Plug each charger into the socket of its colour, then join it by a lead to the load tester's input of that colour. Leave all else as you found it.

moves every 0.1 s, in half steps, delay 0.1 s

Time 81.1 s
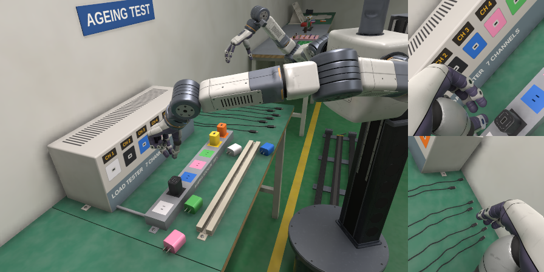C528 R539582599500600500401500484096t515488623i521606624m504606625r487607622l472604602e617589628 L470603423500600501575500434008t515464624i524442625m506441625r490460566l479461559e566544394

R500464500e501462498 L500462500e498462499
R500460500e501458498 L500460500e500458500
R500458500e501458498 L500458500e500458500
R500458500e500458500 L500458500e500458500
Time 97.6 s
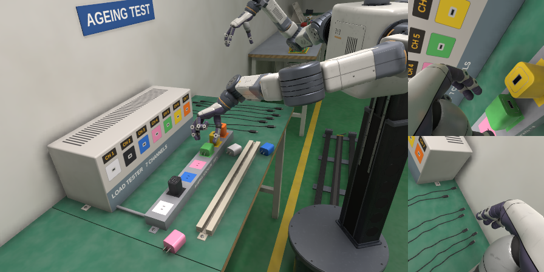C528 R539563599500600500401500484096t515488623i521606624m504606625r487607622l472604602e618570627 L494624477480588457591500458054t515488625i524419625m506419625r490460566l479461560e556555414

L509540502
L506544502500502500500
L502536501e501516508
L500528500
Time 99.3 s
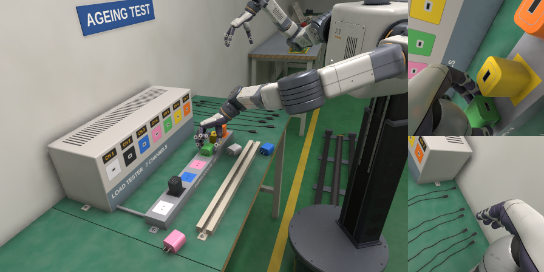C528 R539563599500600500401500484096t515488623i521606624m504606625r487607622l472604602e618570627 L495634478480588458590500457037t515481625i524429626m506428626r490460566l479461560e557560416

Lt502475493i499510497m500510496r500500497l500500497
Lt503467490i498515496m500514495l501500497
Lt502470491i498516496m499515495r500500497
Lt502469490i498517495m499516494r500500497l501499498
Ll500500498
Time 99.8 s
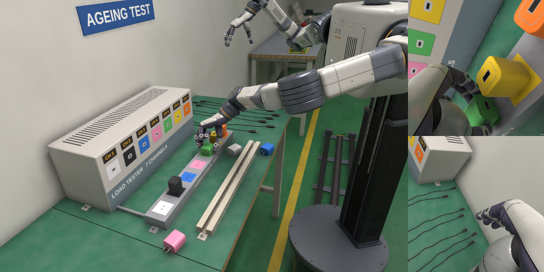C528 R539563599500600500401500484096t515488623i521606624m504606625r487607622l472604602e618570627 L495634478480588458590500457034t516478624i524429625m507429625r490460563l479461557e557560416

Lr500500497l500500498
Lm500515495r500500497l500500498
L500496500
L500480500i498516496r500499497l500499498
L500460500
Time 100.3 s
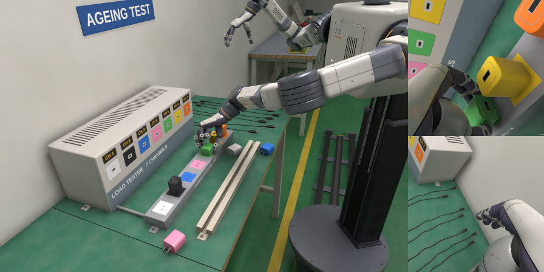C528 R539563599500600500401500484096t515488623i521606624m504606625r487607622l472604602e618570627 L495634478480588458590500457034t515478624i524429625m507429625r490460559l479460554e557560415

L498444499506496502500
L500438497512490504500r500499499l500499498e503470474
L499454494522484507500e506486469
L501478496528478509500e509506472
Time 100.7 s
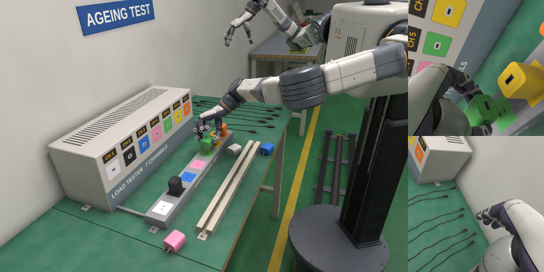C528 R539563599500600500401500484096t515488623i521606624m504606625r487607622l472604602e618570627 L495625478480590461591503460034t515478624i523429625m507429625r490459557l478459552e557556413

L499496494533476510500r499499499e513522470
L501500496531476512500
L501498493531476512500
L502498494531476512500
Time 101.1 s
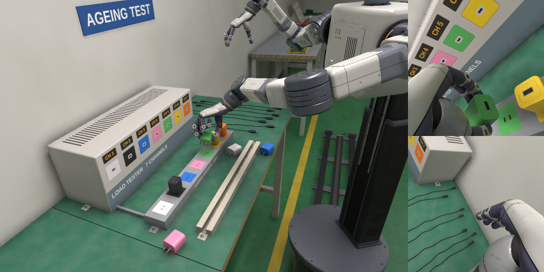C528 R539563599500600500401500484096t515488623i521606624m504606625r487607622l472604602e618570627 L495622477478595476596516476034t515478624i523429625m507429625r490458556l478459551e559559407

L501500493533474513500
L501500496533474513500
L501500496533476510500
L501500496533476510500e517530485
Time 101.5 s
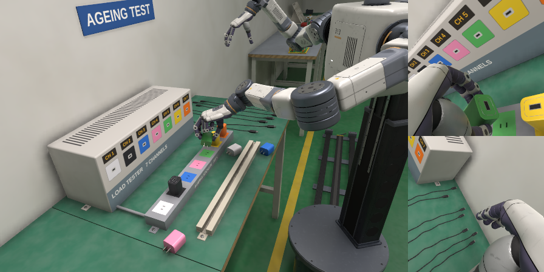C528 R539563599500600500401500484096t515488623i521606624m504606625r487607622l472604602e618570627 L495622477473596493596527497034t515478624i523429625m507429625r490458556l478458551e562566403

L502500494531476512500
L504500495531476512500
L504502495531476512500
L501502496531474512500
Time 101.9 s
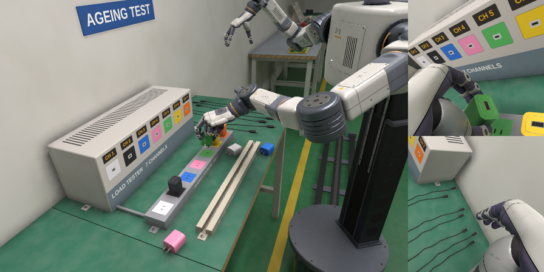C528 R539563599500600500401500484096t515488623i521606624m504606625r487607622l472604602e618570627 L495622476465593509593532519034t515478624i523429625m507429625r490458556l478458551e566572400

L501502496533474513500e515532497
L502502497533476513500
L504502495531476512500
L502502497533476510500
